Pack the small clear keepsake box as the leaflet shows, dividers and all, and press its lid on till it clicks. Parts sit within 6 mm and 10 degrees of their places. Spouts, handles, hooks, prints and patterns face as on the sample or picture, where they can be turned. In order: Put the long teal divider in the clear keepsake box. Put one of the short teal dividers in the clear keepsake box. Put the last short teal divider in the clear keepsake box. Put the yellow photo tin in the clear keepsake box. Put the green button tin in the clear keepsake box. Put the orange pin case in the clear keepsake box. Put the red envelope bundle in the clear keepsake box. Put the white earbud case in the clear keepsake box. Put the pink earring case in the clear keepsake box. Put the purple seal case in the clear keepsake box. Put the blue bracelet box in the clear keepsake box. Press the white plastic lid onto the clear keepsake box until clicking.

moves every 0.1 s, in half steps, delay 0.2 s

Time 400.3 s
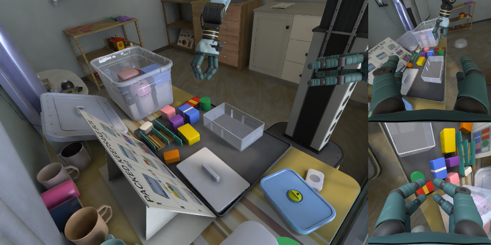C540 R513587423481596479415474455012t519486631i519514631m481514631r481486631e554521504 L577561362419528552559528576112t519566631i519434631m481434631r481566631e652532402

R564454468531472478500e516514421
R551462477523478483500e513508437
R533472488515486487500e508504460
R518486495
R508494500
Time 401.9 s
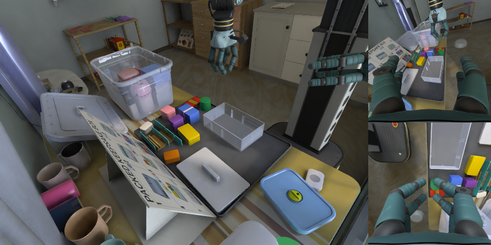C540 R527578417500600500424500435012t519486631i519514631m481514631r481486631e557524487 L577561362419528552559528576112t519566631i519434631m481434631r481566631e657533400

B515500500
B525500500
B535500500
B543499500
B550499500
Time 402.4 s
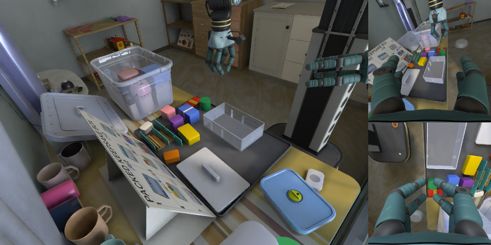C540 R522578413499600500424499435012t519486631i519514631m481514631r481486631e550524481 L573561358419527552559528576112t519566631i519434631m481434631r481566631e650533394

B555499500
B557500500
B558500500
B556500500
B553500500
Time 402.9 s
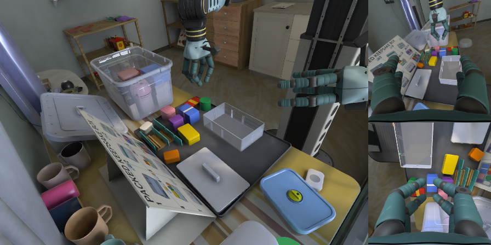C540 R497579394500600500424500435012t519486631i519514631m481514631r481486631e528524465 L548561339419528552559528576112t519566631i519434631m481434631r481566631e628533377

B548500500
B541499499
B533499499
B523500500
B513500500
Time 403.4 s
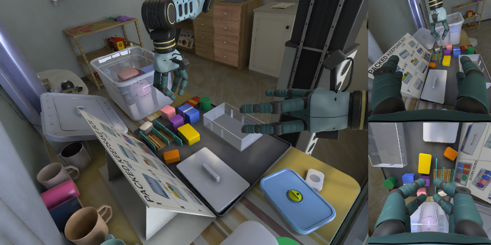C540 R480579381500600500424500435012t519486631i519514631m481514631r481486631e510524451 L530561326419528552559527576112t519566631i519434631m481434631r481566631e609533364

hold
hold
hold
hold
hold
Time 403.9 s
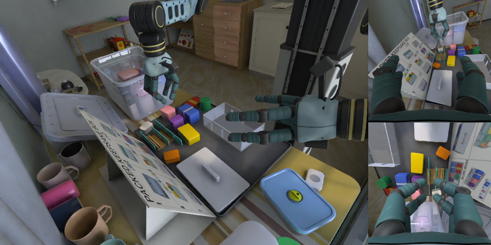C540 R477578379499600500424499435012t519486631i519514631m481514631r481486631e507524449 L527561324419527552559528576112t519566631i519434631m481434631r481566631e607533362

hold
hold
hold
hold
hold
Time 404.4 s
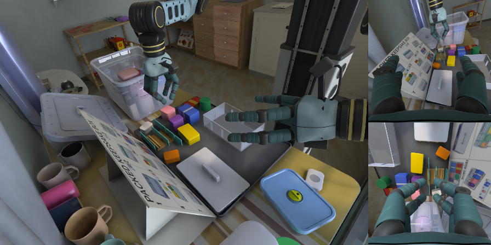C540 R476578378500600500424500435012t519486631i519514631m481514631r481486631e507524449 L527561323419528552559528576112t519566631i519434631m481434631r481566631e607533361

hold
hold
R502508502e500508498 L502508502e500508498
R502522502e500524498 L502522502e500524498
R502542502e500540498 L502542502e500540498
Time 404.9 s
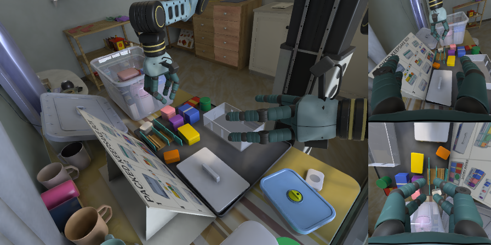C540 R476578378500600500424500435012t519486631i519514631m481514631r481486631e507524449 L527561323419528552559528576112t519566631i519434631m481434631r481566631e607533361

R502556500e500550498 L502556500e498550496
R500562500e500554498 L500562500e498552496
R500560502e500554498 L502560500e500554496
R502556502e500554498 L502556502e500554498
R502552502e500554500 L502552502e500554500
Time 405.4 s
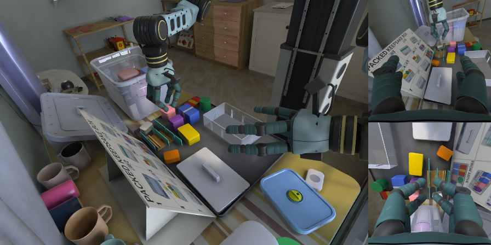C540 R476590378500600500424500435012t519486631i519514631m481514631r481486631e507534449 L527573323419527552559528576112t519566631i519434631m481434631r481566631e607543361

R502550502e500554498 L502550502e498554500
R502548502e500552498 L502548502e498554500
R502540500e498550498 L502540500e498552502
Re496534498 Le500536500
hold
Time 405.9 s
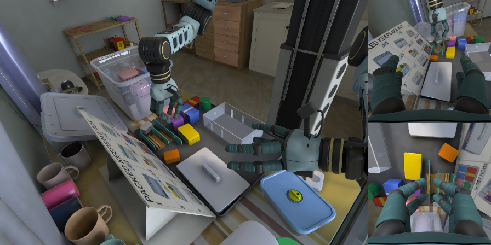C540 R477600378500600500424500435012t519486631i519514631m481514631r481486631e507545449 L527583323419528552559528576112t519566631i519434631m481434631r481566631e607554361

L500500502
hold
hold
hold
R502516502
R504532502
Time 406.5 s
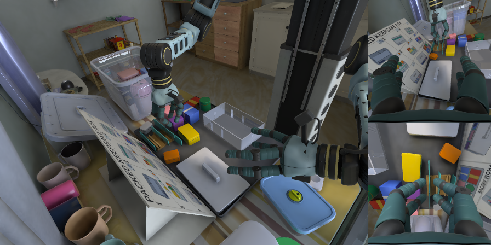C540 R477602378500600500424500435012t519486631i519514631m481514631r481486631e507548449 L527585323419528552559528576112t519566631i519434631m481434631r481566631e607556361

R506552504
R506562504
R504566504
R504560502
R502548502
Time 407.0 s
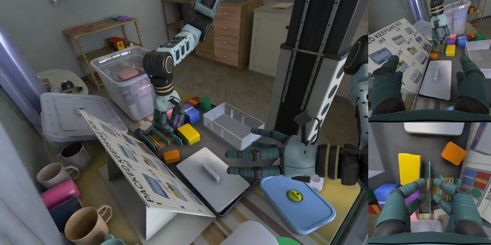C540 R477612379500600500424500435012t519486631i519514631m481514631r481486631e509549448 L527585323419528552559528576112t519566631i519434631m481434631r481566631e607556361

R502536502500498500500
R502520502
hold
hold
hold
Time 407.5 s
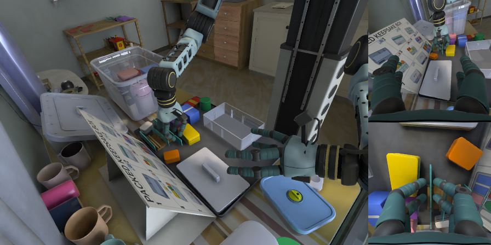C540 R477620379500600500424500435012t519486631i519514631m481514631r481486631e510549446 L527585323419528552559528576112t519566631i519434631m481434631r481566631e607556361

Rt500504501i500494500m500494500r500506500
hold
Rt500504500i500494500m500494500r500506500
Rt500506500i500494500m500494500r500506500
Rt500506500i500495500m500495500r500505500
Rt500504499i500497499m500498499r500502499
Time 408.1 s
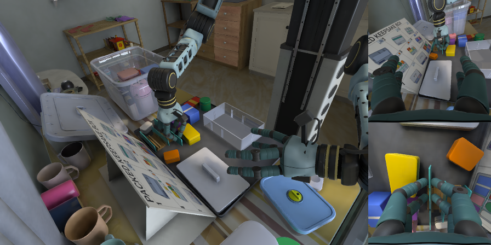C540 R477620379500600500424500435003t519490631i519509631m481509631r481491631e510549446 L527585323419528552559528576112t519566631i519434631m481434631r481566631e607556361

Rt500504497i500491495m500491495r500508495
Rt500508495i500484491m500484491r500515492
Rt500511493i500479488m500479488r500520489
Ri500481490m500481490r500519490
Ri500482490
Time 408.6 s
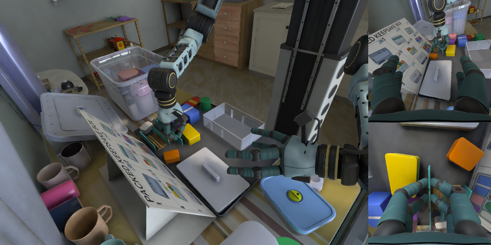C540 R477620379500600500424500435000t519493631i519506631m481507631r481493631e510549446 L527585323419528552559528576112t519566631i519434631m481434631r481566631e607556361

Rt500511495
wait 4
R500500502
hold
hold
R500482502
R500462502
R502428502
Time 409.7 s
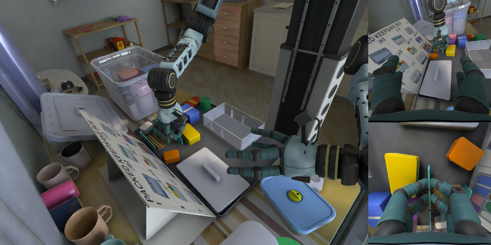C540 R477620379500600500424500435000t519493630i519506630m481507631r481493631e510549446 L527585323419528552559528576112t519566631i519434631m481434631r481566631e607556361

R504408502500494500500
R510414503500482500500
R518438507500466500500
R525466509500456500500
R527484511500452500500
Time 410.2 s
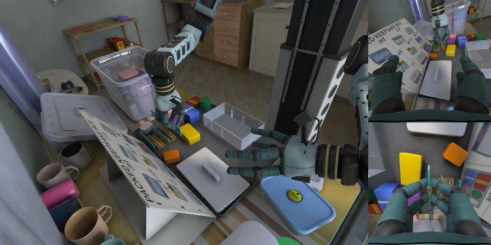C540 R478605379499600500428499430000t519493630i519506630m481507631r481493631e508548450 L527585323419527552559528576112t519566631i519434631m481434631r481566631e607556361

R527494511500452500500
R527498511500452500500
R529498510500452500500
R529498510502452500500
R529498510502450500500
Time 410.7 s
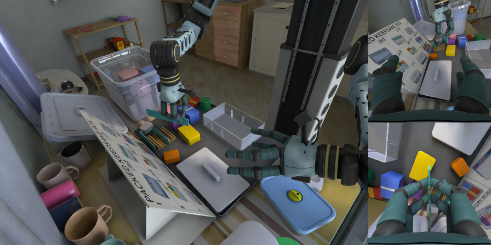C540 R484602381499600499457499410000t519493630i519506630m481507631r481493631e506547455 L527585323419528552559528576112t519566631i519434631m481434631r481566631e607556361

R527498511500450500500
R527498511500452500500
R527498511500452498500
R527498511500452498500
R527498509500452500500
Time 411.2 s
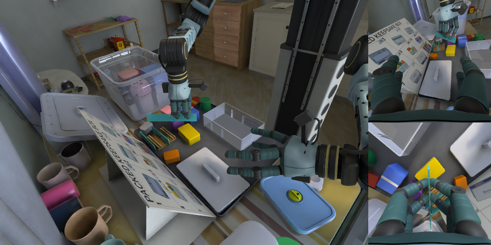C540 R489602383499600499492499400000t519493630i519506630m481507631r481493631e504546459 L527585323419528552559528576112t519566631i519434631m481434631r481566631e607556361

R527498511500452500500
R529498510500452500500
R529498510500452500500
R529498510500452500500
R527496509500452500500
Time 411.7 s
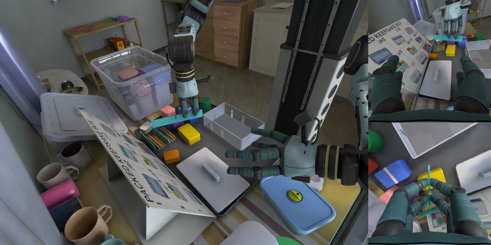C540 R495602385500600499527499404000t519493630i519506630m481507631r481493631e502544462 L527585323419528552559528576112t519566631i519434631m481434631r481566631e607556361

R527496511500452500500
R527498511500452500500
R529498510500452500500
R527498511502452500500
R527498509500452500500
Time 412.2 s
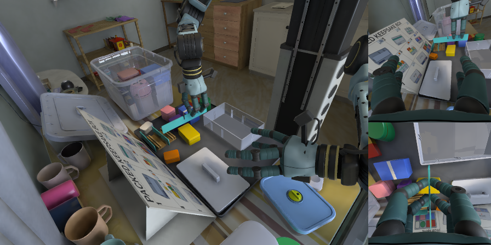C540 R500601387500600499560499420000t519493630i519506630m481507631r481493631e501542464 L527585323419528552559528576112t519566631i519434631m481434631r481566631e607556361

R527498509500452500500
R529498510500452500500
R529498510500450500500
R529498510500450500500
R527498511500452500500
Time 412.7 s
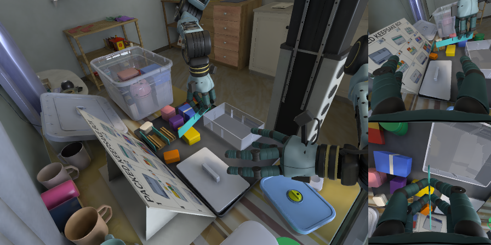C540 R507601389500600499586500449000t519493630i519506630m481507631r481493631e499540465 L527585323419528552559528576112t519566631i519434631m481434631r481566631e607556361

R527498511500452500500
R527498511500452500500
R529498510500452500500
R527498511500452500500
R529496510500452500500
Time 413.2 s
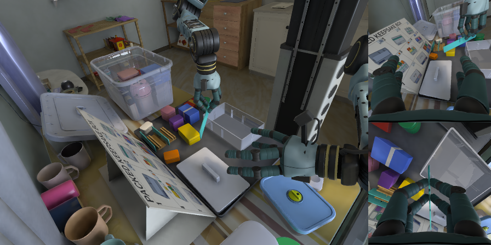C540 R512601391500600499599500483000t519493630i519506630m481507631r481493631e497538466 L527585323419528552559528576112t519566631i519434631m481434631r481566631e607556361

R527496509500452500500
R527498511500452500500
R527498511500452500500
R527498511500452500500
R529498510500452500500
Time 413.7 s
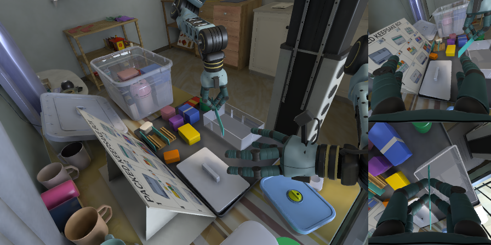C540 R517600393500600499599500515000t519493630i519506630m481507631r481493631e495537466 L527585323419528552559528576112t519566631i519434631m481434631r481566631e607556361

R529498510500452500500
R527502509500452500500
R525506509500454500500
R520520507500464500500
R514530505500478500500
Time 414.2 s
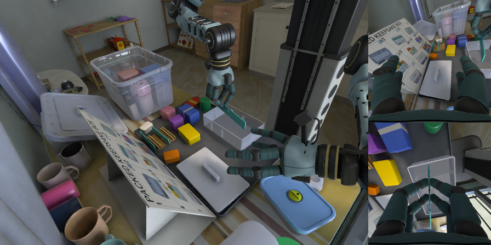C540 R523600395500600499587500549000t519493630i519506630m481507631r481493631e494536465 L527585323419528552559528576112t519566631i519434631m481434631r481566631e607556361

R508528504500490500500
Rt500510496m500481490
hold
hold
hold
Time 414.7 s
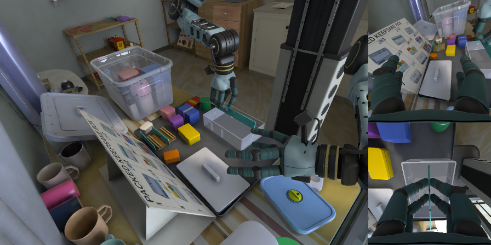C540 R525605395501600499579500561000t519493630i519506630m481507631r481493631e495537465 L527585323419528552559528576112t519566631i519434631m481434631r481566631e607556361

R500502500
R500506500
R500510500500502502500
R500512502
R500514502i500483491r500520489
R500514502
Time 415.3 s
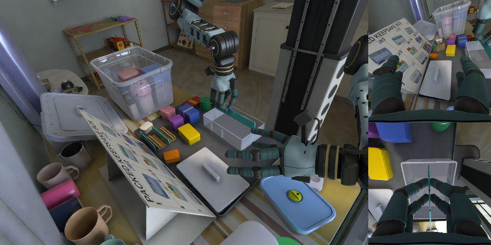C540 R525606395500600499580500560000t519493630i519506630m481507631r481493631e495537465 L527585323419528552559528576112t519566631i519434631m481434631r481566631e607556361

R500514500
R500514500
R500514500
R502516500
R502516500
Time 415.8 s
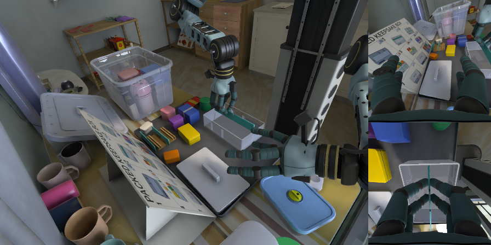C540 R525609396500600499580501560000t519493630i519506631m481507631r481494631e496538465 L527585324419528552559528576112t519566631i519434631m481434631r481566631e607556361

R502516502
R502516502
R502518500
R502518500
R502518500
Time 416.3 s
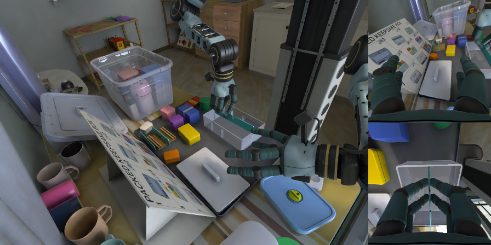C540 R525612396500600499580501560000t519493630i519506631m481507631r481494630e496538465 L527585323419528552559528576112t519566631i519434631m481434631r481566631e607556361

R502518502
R502518502
R502518502
R502518502
R502518502
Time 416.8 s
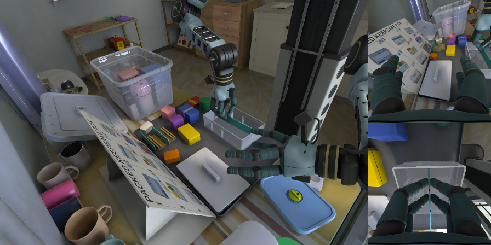C540 R525615396500600498580501560000t519493631i519506631m481507631r481494630e497539464 L527585323419528552559528576112t519566631i519434631m481434631r481566631e607556361

R500518500r500518490
R500518500
R500518500
R502518502
R502516502
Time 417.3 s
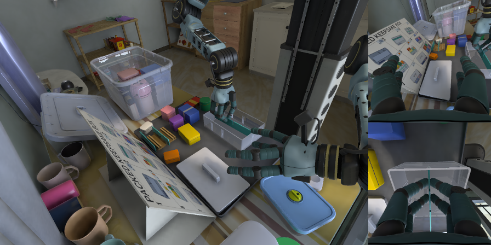C540 R525618395500600498580501560000t519493631i519506631m481507631r481494630e498540464 L527585324419528552559528576112t519566631i519434631m481434631r481566631e607556361

R502512502
hold
hold
R500510502
R500512502
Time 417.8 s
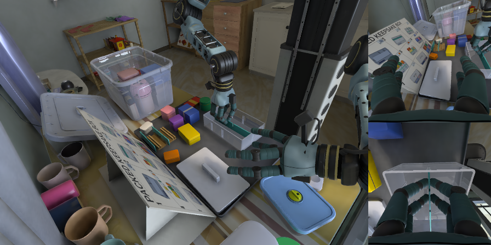C540 R525620395500600498580501560000t519493630i519506631m481506631r481493630e498540463 L527585323419528552559528576112t519566631i519434631m481434631r481566631e607556361

R500512502
hold
hold
R500500500500500500500
hold
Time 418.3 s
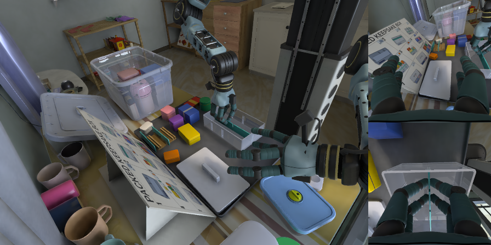C540 R525620395500600499580501560000t519493630i519506631m481507631r481494630e498540463 L527585323419527552559528576112t519566631i519434631m481434631r481566631e606556361

hold
hold
R502500502
hold
hold
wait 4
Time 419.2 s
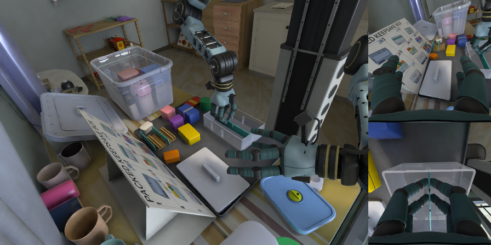C540 R525620395500600499580501560000t519491631i519508631m481508631r481492631e498540463 L527585323419528552559528576112t519566631i519434631m481434631r481566631e607556361

hold
hold
Rt500506498i500490496m500489495r500510496
Rt500501500i500499500m500499500r500501500
Rt500498500i500502500m500502500r500498500
Rt500496500i500504500m500504500r500496500
Rt500494499i500506499m500506499r500495499
Rt500494500i500507500m500507500r500494500
Rt500497500i500505500m500504500r500496500
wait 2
R500502500
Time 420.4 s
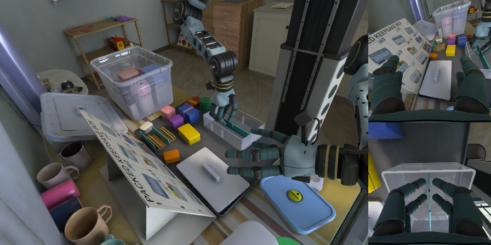C540 R525620395500600499580501560013t519485631i519514631m481514631r481486631e498540463 L527585323419528552559528576112t519566631i519434631m481434631r481566631e607556361

R500498502502500500500
R500490502
R500478502
R500470500
R502470500
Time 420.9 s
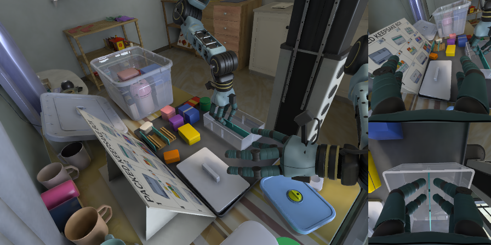C540 R525618396500600500580500560013t519486631i519515631m481514631r481486631e498540463 L527585323419528552559528576112t519566631i519434631m481434631r481566631e607556361

R502480500
hold
hold
hold
R500480502
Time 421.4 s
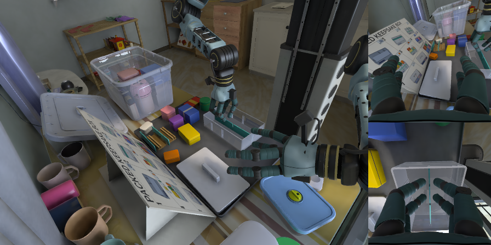C540 R525615395500600500580500560013t519486631i519515631m481514631r481486631e497539464 L527585323419528552559528576112t519566631i519434631m481434631r481566631e607556361

R496462500
R467454492500500502500
R433460482
R398476474498498504500
R378492469
R368502465496498504500
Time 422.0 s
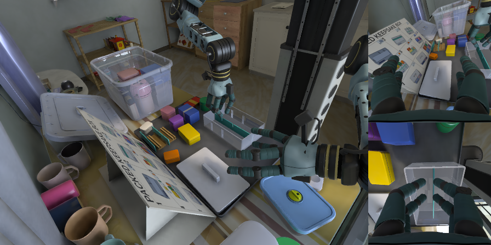C540 R515608393499600499580501560013t519486631i519515631m481514631r481486631e493535464 L527585323419528552559528576112t519566631i519434631m481434631r481566631e607556361

R366506465
R364508465496498504500
R364508465
R364508465496498506500
R366506465
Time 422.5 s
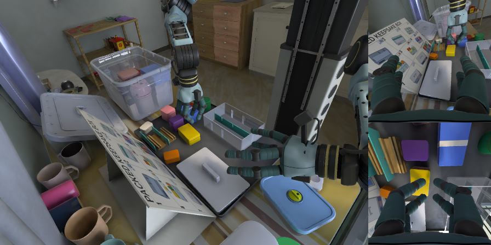C540 R489609386498600498579503561013t519486631i519515631m481514631r481486631e488531460 L527585323419528552559528576112t519566631i519434631m481434631r481566631e607556361

R368508465496498506500
R374506467
R396506474
R425504482498498504500
R457502490
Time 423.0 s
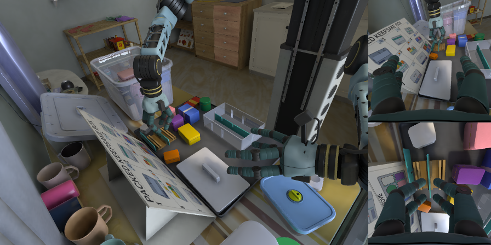C540 R460611379496600496578506562013t519486631i519515631m481514631r481486631e486529448 L527585323419528552559528576112t519566631i519434631m481434631r481566631e607556361

hold
hold
R502498500
hold
R502500500
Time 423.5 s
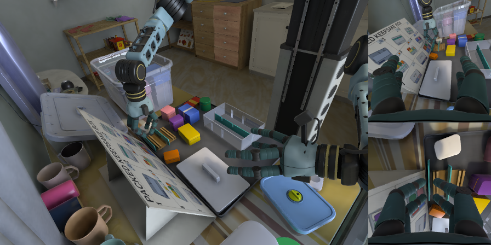C540 R453612377494600495578507563013t519486631i519515631m481514631r481486631e486528445 L527585323419528552559528576112t519566631i519434631m481434631r481566631e607556361

R502512498
R504524498
R504536498
R502540498
R502536500
R502528500
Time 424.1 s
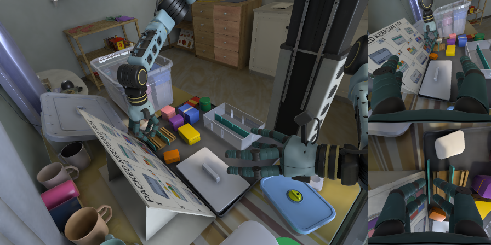C540 R453618377494600495578507563013t519486631i519515631m481514631r481486631e488530441 L527585323419528552559528576112t519566631i519434631m481434631r481566631e607556361

R502516502
hold
hold
hold
Rt500504500i500495500m500496500r500504500
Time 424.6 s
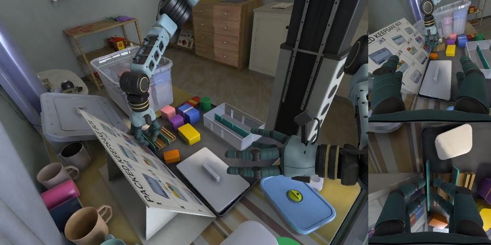C540 R453621377494600495578508563013t519486631i519515631m481514631r481486631e489531439 L527585323419528552559528576112t519566631i519434631m481434631r481566631e607556361

hold
Rt500504500m500496500r500504500
Rt500504500i500495500m500495500r500504500
Rt500504500i500495500r500504500
Rt500504500i500495500m500495500r500504500
R502496500t500499500i500499500m500495500r500504500
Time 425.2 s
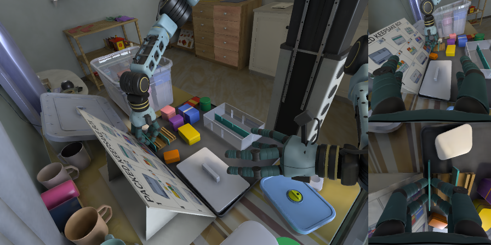C540 R453621377494600495578508563001t519491631i519509631m481509631r481491631e489531439 L527585323419528552559528576112t519566631i519434631m481434631r481566631e607556361

R502482500t500503498i500493497m500494497r500506497
R504464502t500508496i500486493m500487493r500513493
R510438503500506500500t500513493i500481489m500482489r500519489
R520424507500512500500t500512494i500483490r500518490
R539434512500524498500r500517491
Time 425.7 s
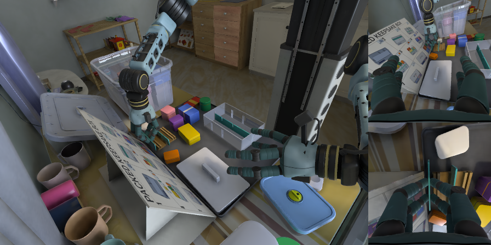C540 R454614377494600495579508561000t519493630i519506630m481506630r481493630e487530442 L527585323419528552559528576112t519566631i519434631m481434631r481566631e607556361

R557458517500536498500t500511495i500483491m500483491
R569480520500544496500
R573490520500546496500t500504499i500491496m500489495r500511495
R573492522500546496500t500501500i500496498m500494497r500506497
R573492522500546496500
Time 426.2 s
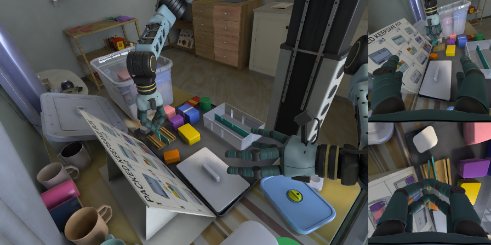C540 R464607380494600496591507541000t519494629i519505630m481506630r481493630e486529453 L527585323419528553559528576112t519566631i519434631m481434631r481566631e607556361

R573492522500548496500t500503499
R575492520500548496500i500493497m500492497r500508497
R563492517500540498500t500505498i500491496m500491496r500509496
R539494510500524498500m500490495r500510495
Rt500506497i500489495m500488494r500511495
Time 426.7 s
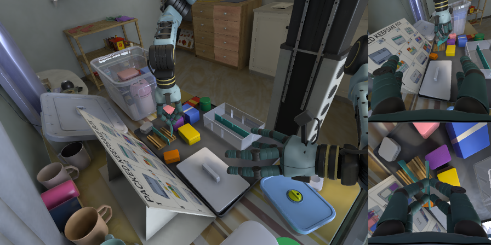C540 R481605384495600498600506506000t519493630i519505630m481507631r481493630e489532459 L527585323419528552559528576112t519566631i519434631m481434631r481566631e607556361

R504498502t500507497i500488494m500487494r500512494
hold
hold
R506498500502500496500
R508498498504502492500
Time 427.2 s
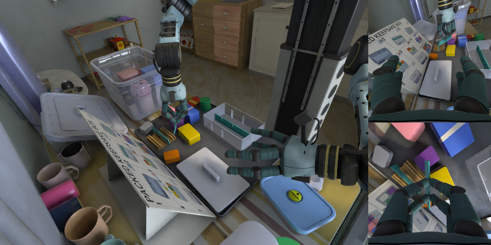C540 R481605384495600498600505503000t519494630i519505630m481506630r481493630e489532460 L527585323419528552559528576112t519566631i519434631m481434631r481566631e607556361

R512500495503502488500
R512500495505502488500
R514498495505502486500
R514498495505504486500
R514498495505504486500
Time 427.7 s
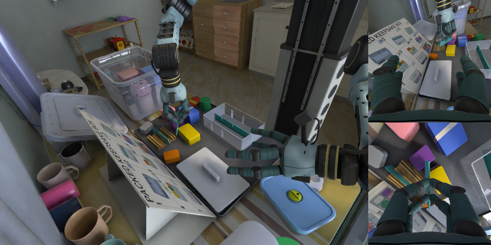C540 R484605384503600501600497502000t519494630i519505630m481506630r481493630e489533457 L527585323419528552559528576112t519566631i519434631m481434631r481566631e607556361

R514500495505504486500
R514498495505502486500
R514500495505502486500
R514498495507504486500
R514500497507504486500
